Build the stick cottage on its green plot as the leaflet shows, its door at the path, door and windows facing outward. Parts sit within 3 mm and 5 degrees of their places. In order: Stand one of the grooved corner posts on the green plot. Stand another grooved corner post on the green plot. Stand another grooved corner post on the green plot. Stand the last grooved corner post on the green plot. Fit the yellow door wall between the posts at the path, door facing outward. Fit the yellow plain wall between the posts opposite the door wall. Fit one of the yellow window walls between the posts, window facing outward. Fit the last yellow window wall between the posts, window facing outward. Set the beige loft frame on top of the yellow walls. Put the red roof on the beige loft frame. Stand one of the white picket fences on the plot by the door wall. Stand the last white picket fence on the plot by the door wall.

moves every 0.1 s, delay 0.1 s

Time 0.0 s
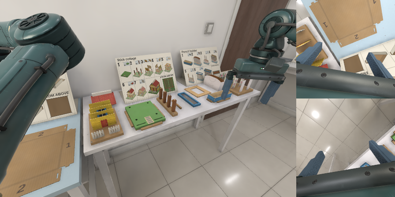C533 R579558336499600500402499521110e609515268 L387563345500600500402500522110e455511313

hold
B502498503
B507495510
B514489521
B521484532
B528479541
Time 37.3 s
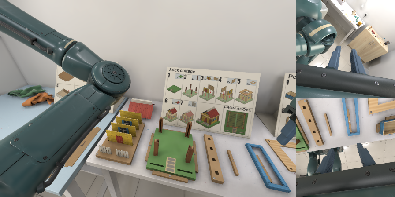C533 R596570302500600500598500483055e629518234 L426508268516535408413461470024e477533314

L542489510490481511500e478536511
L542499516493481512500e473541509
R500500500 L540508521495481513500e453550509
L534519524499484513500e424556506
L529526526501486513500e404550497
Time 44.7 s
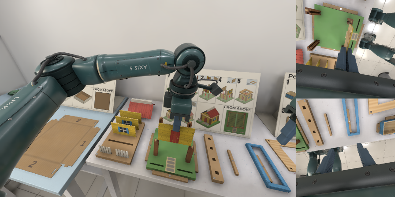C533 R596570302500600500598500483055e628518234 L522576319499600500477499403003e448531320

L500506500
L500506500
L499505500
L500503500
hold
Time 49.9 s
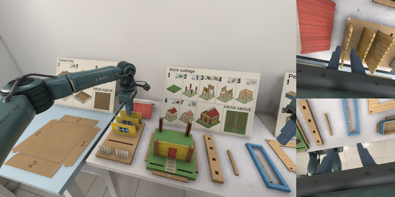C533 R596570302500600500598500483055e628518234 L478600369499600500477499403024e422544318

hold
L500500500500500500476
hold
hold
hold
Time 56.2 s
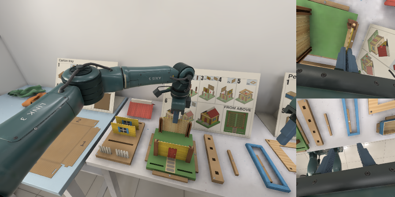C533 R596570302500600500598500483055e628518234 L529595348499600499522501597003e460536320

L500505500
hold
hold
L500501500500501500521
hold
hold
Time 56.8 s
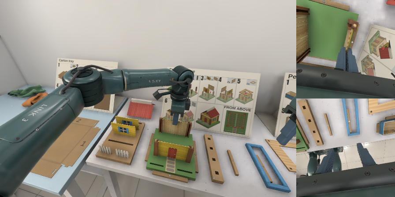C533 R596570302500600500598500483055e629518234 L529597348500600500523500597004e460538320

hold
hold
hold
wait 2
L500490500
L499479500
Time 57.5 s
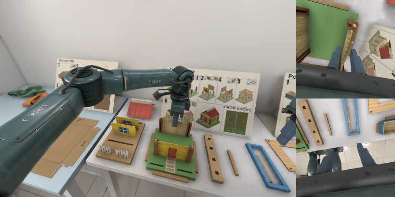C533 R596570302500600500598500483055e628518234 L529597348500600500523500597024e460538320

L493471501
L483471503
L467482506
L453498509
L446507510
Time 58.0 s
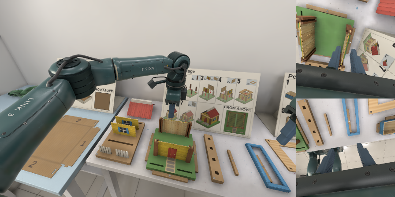C533 R596570302500600500598500483055e628518234 L522586350500600500523500597024e452532320

L445509510
L446509510e455501495
L447509510
L448508509
L450508509
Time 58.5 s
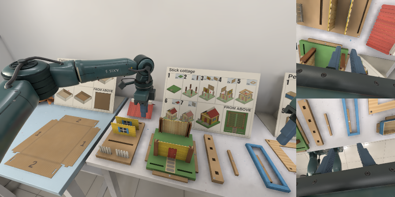C533 R596570302500600500598500483055e629518234 L493590355500600500523500597024e427533319

L462506507
L474504505
L487502503500499501500
hold
L500500500
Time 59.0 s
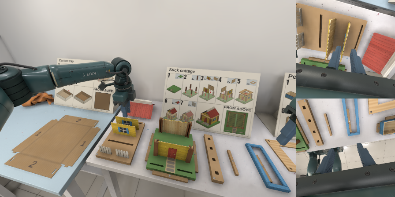C533 R596570302500600500598500483055e629518234 L475593358500600499523501597024e414535315

hold
L500501500
L500508500
L500516499
L500519499
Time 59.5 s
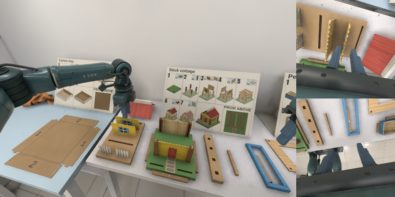C533 R596570302500600500598500483055e628518234 L475595358499600500522501597024e414536315

L500518499
L500511500
hold
hold
L500499500500500500476
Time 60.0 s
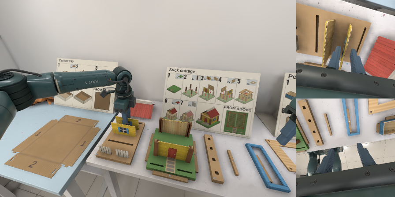C533 R596570302500600500598500483055e628518234 L475601358499600499522501597024e414539315

hold
hold
hold
hold
hold
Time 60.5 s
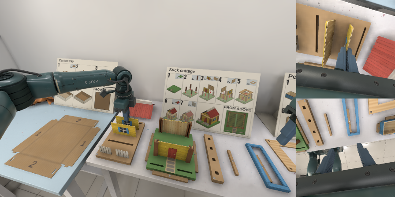C533 R596570302500600500598500483055e628518234 L475601358499600499522501597003e414539315

L500492500
L500484500
L500475500
L500469500
L500457500
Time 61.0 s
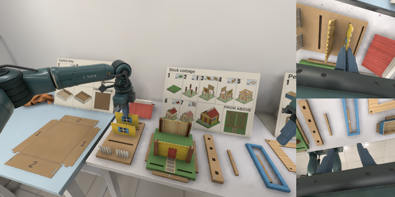C533 R596570302500600500598500483055e629518234 L475593358499600500522500597003e414536315

L502449499500502500500
L509450495500510500500
L517461490500521500500e513479500
L524478486500530500500e516487503
L528493484500535500500
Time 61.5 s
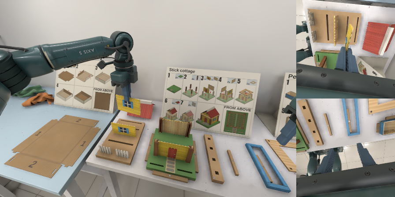C533 R596570302500600500598500483055e628518234 L480570355500600500542500591003e417526314

L530500482500537500500
L530501482500538500500
L530501482500538500500
L530500483500538500500
L530500483500538500500
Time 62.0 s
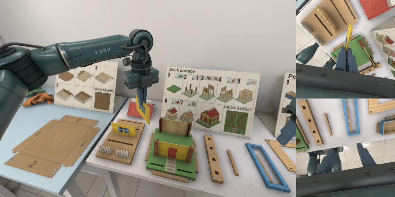C533 R596570302500600500598500483055e628518234 L496570346499600500590501543003e426526317

L530501482500538500500
L528502483500534500500
L524504486500530499500
L516509491499521499500
L507514496499510500500
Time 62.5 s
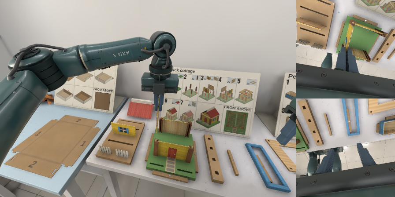C533 R596570302500600500598500483055e628518234 L510571338500600500598500482003e437527319

L502510499
hold
hold
hold
L500502500
L500505500501500500500
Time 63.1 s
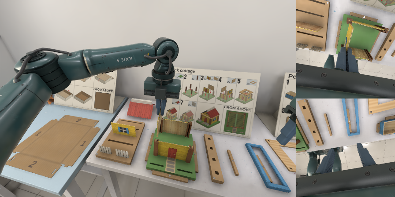C533 R596570302500600500598500483055e628518234 L511574337499600499597500477003e439529320

L500506501
L499506501
L500505500
L500505500
L500505500
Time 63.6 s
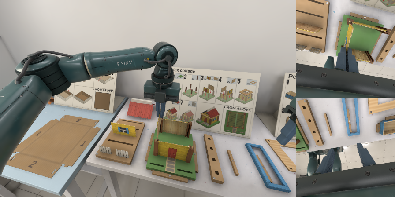C533 R596570302500600500598500483055e629518234 L511577337499600500597501477003e438530320

L500505500
L500503500
hold
hold
L500510500
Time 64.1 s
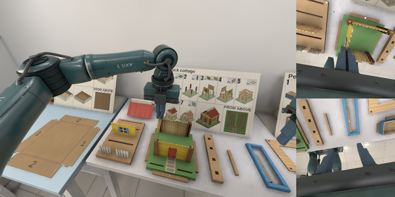C533 R596570302500600500598500483055e628518234 L511579337499600500597501477003e438531320

L500521500
L500528500
L500529500
L500527500
L500523500
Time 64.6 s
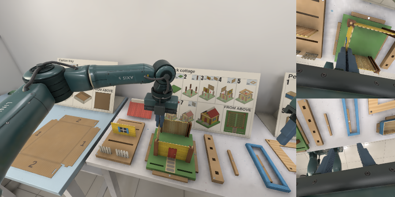C533 R596570302500600500598500483055e628518234 L511591337499600500597501477003e438536321

L499517500
L500511500e499501500
L500505500
hold
hold
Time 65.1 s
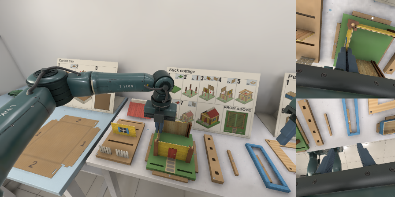C533 R596570302500600500598500483055e629518234 L511597337499600500597501477003e438539321

L500501500500500500521
hold
hold
hold
hold
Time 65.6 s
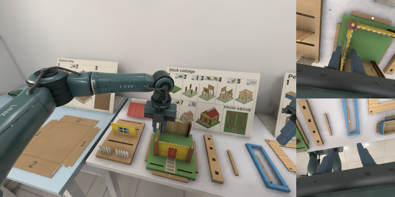C533 R596571302500600500598500483055e629518234 L511598337499600500597501477024e438539321

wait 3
L500487500
L499475500500502500500
L491470502500511500500
L482474505500521500500
L473487507500531500500
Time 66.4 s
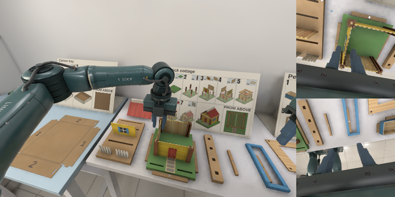C533 R596571302500600500598500483055e628518234 L510589337499600500596501471024e436535321

L467500509500538500500
L464508509500542500500
L465508509500543500500
L465508509500543500500
L465508510500542501500
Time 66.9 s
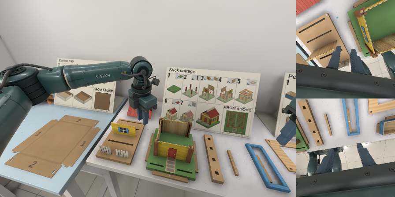C533 R596570302500600500598500483055e629518234 L493588342500600500556500417024e421537318

L465508510500541501500
L467507508499540501500
L472506507499533500500
L480504505500525500500
L490502503500513500500
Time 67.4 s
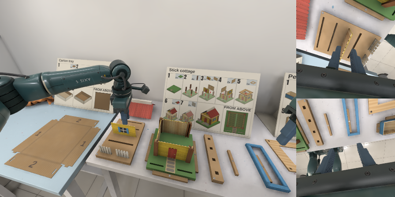C533 R596570302500600500598500483055e629518234 L476592346500600499489499401024e409541312

hold
hold
L500500500500500500500
hold
hold
L500509500
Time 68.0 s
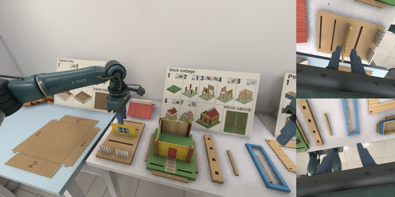C533 R596570302500600500598500483055e629518234 L473592347500600499477499403024e407541311

L499517500
L498521500
L499518501501500501500e500503500
L500511500
L500503500
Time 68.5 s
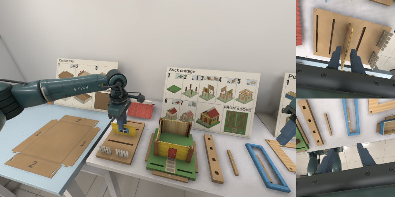C533 R596570302500600500598500483055e629518234 L473601347499600499477499403024e407544311

hold
L500500500500500499476
hold
L500500500
hold
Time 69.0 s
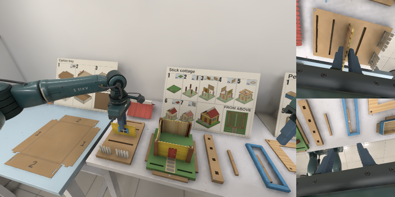C533 R596570302500600500598500483055e629518234 L473601347500600500477500403009e406544311

hold
hold
hold
hold
L500492500
L500483500
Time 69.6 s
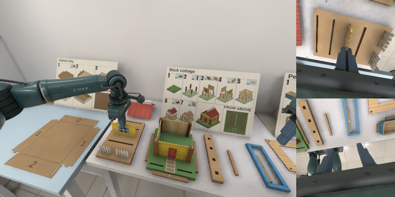C533 R596570302500600500598500483055e628518234 L472601347500600500477500403003e406544311

L500473500
L500465500
L501453500
L504446499500498500500
L518453495500488500500
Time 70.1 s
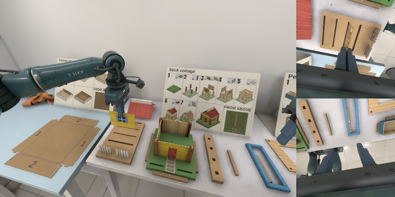C533 R596570302500600500598500483055e629518234 L473582347500600500478500403003e407538311

L534466491500477500500
L548483488499469500500e538482513
L556494487500464500500
L558500486500462500500
L559501485500460499500
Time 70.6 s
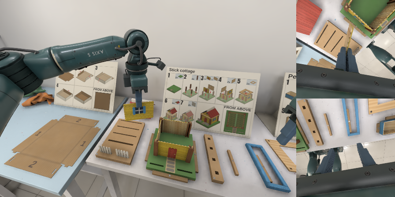C533 R596570302500600500598500483055e628518234 L495569342499600500527500404003e422528316

L559500485500460500500
L559500485500460500500
L559500485500461500500
L557501486500462499500
L549502488501467500500
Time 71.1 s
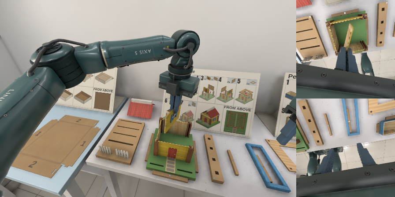C533 R596570302500600500598500483055e628518234 L526570334499600499584500445003e450524319

L539504490501473500500
L525509493500483499500
L511513497500492499500
L503510500
L501504500500499500500
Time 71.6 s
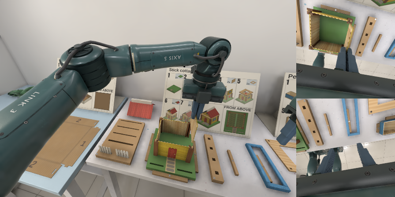C533 R596570302500600500598500483055e629518234 L541574330499600500597500477003e467524316

hold
hold
L499501500
L499502500
L499504500
L500505500
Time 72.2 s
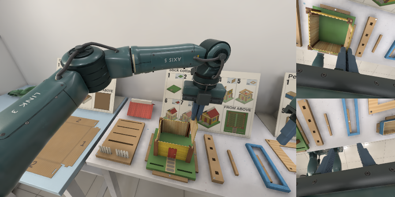C533 R596570302500600500598500483055e628518234 L541575330499600500597500477003e467525316

L500506500
L500506500
L500506500
L500506500
L500505500
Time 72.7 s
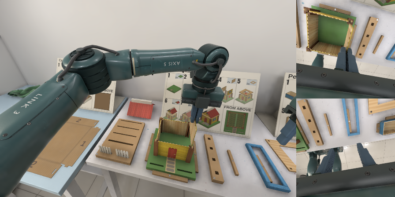C533 R596570302500600500598500483055e628518234 L541578330499600500597500477003e467526316

L500503500
hold
L500500500501500500500
hold
hold
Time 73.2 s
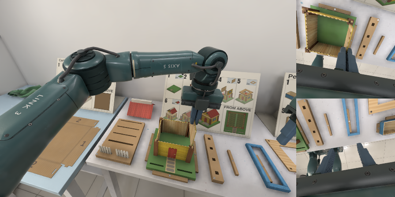C533 R596570302500600500598500483055e628518234 L541579330499600500597501477003e467527317

L500510500
L500521500
L500528500
L500529500
L500526500
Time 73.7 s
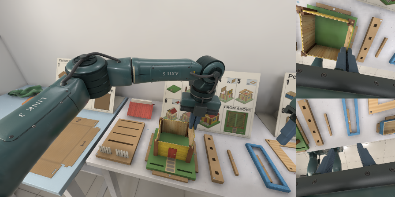C533 R596570302500600500598500483055e628518234 L541586330499600500597501477003e466530317

L500523500
L500516500
L500511500
L500505500
L500502500
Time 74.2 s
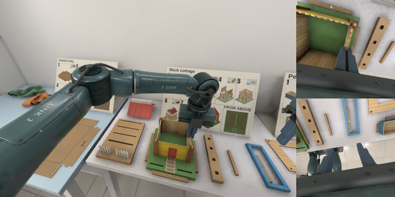C533 R596570302500600500598500483055e628518234 L541597330500600501597501477003e466536318

hold
hold
L500501500500500500521
hold
hold
hold
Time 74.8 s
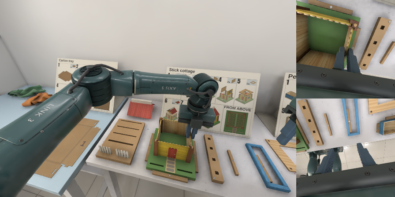C533 R596570302500600500598500483055e628518234 L541597330499600500597501477012e466536318

hold
hold
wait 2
R510499503 L500487500
R523498506 L498474500
R537497510 L488466501
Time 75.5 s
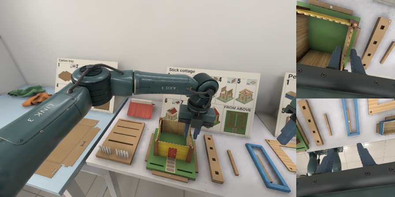C533 R597570302500600500598500483055e629518234 L541596330500600500597501477024e466535318

R548495514 L475466502e475480502
R553494516 L458476503e458483504
R555495516 L444485504e444489504
R555495516 L437491504499500500500e439495501
R555495516500499498500 L437492504e439497496
